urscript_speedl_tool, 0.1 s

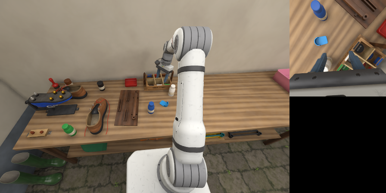R 123 572 651, -14 98 -14, -70 0 72, 60. Base. Head -5 50. Camera 761, 0 77 64, 100 0 0

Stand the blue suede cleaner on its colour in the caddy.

speedl(in_tool([0.082, -0.057, 0.018, -0.19, 0.10, 0.67]), a=5)
rq_move(115)
set_base([0.000, 0.000, 0.00])
set_head([0.00, 0.00])
